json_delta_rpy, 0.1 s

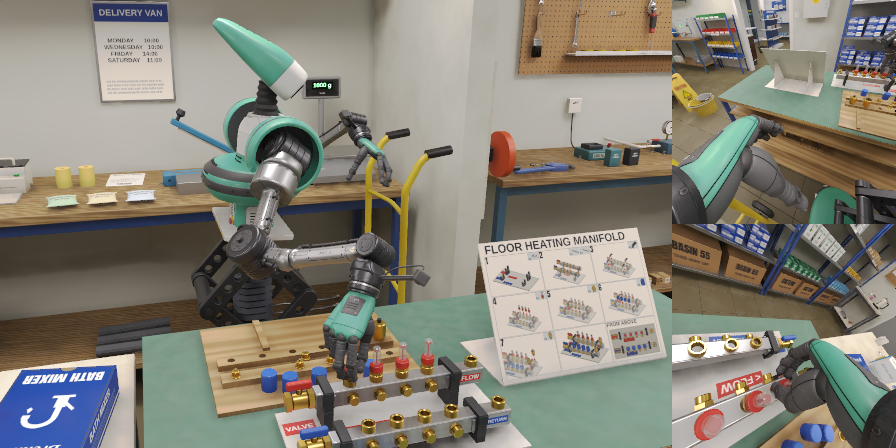R 24 -776 119, 0 0 -100, -73 -68 0, 15, tips 21 36 122, 23 65 125, 7 66 124, -10 40 62, -22 40 56. L 336 21 263, -39 -37 -84, -66 75 -3, 96, tips 15 12 123, 21 -106 124, 4 -106 125, -13 -107 122, -28 -104 102. Base. Camera -312 -1709 724, 29 90 -31, 95 -30 1

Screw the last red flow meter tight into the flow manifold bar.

{"right": {"position": {"x": 0.6, "y": -0.5, "z": 1.9}, "grip": 0.41, "thumb": {"thumb_x": -1.0, "thumb_y": -2.4, "thumb_z": 0.1}, "little": {"little_x": -0.6, "little_y": 0.0, "little_z": 1.4}}}
